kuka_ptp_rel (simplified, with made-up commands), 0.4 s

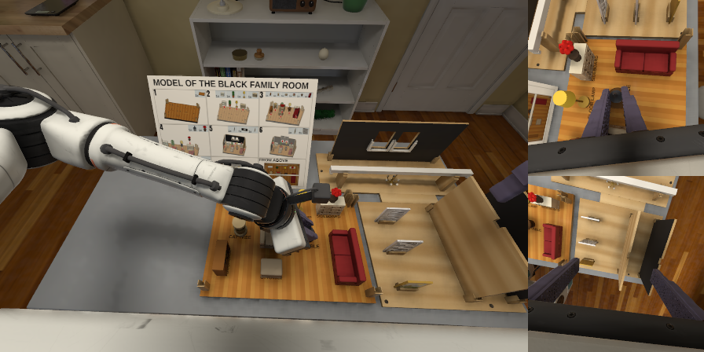R joints -6 97 25 118 -74 103 -151, 330 -410 288, 0 0 -100, 5 -100 0, 128. L joints 80 18 -106 117 54 -53 34, 344 -94 79, 16 -47 -86, -97 -24 -5, 20. Torso joints 384. Base. Head 2 54. Camera 143 3 563, 59 2 -81, 3 -100 0

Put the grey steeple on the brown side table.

L: PTP_REL {A1 0.08, A2 -0.19, A3 0.01, A4 -0.06, A5 0.14, A6 -0.25, A7 0.02}
L: GRIP(35.1)
